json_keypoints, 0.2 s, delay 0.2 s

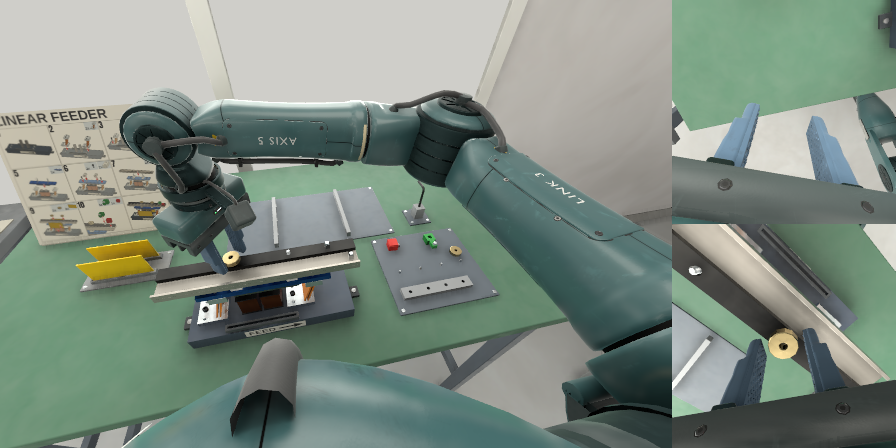R 389 102 166, 0 -1 -100, -83 56 0, 36. L 329 413 233, 1 0 -100, -43 -90 -1, 45. Base. Head -11 45. Camera 109 -16 490, 69 -14 -71, -19 -98 0
{"right": {"points": [389.6, 102.8, 286.2, 412.5, 86.2, 166.3, 366.5, 117.5, 166.1]}, "left": {"points": [327.5, 413.0, 352.9, 314.7, 384.0, 232.6, 343.0, 442.9, 233.2]}, "base": [0.0, 0.0, 0.000], "head": [-0.194, 0.786]}

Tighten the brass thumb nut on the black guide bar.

{"right": {"points": [390.5, 102.7, 285.6, 416.4, 94.0, 165.5, 363.0, 109.5, 165.7]}, "left": {"points": [327.7, 412.9, 353.0, 314.9, 383.9, 232.7, 343.2, 442.8, 233.2]}, "base": [0.1, 0.0, 0.000]}
